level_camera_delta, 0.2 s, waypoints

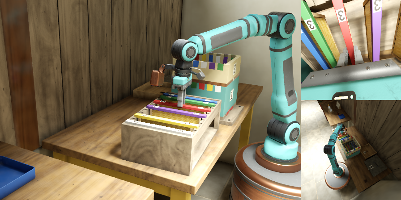R 143 448 1295, 0 100 0, -41 0 -91, 19. Camera 609, 1 32 95, 100 -3 0

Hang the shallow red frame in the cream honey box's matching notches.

R501441500501499500481
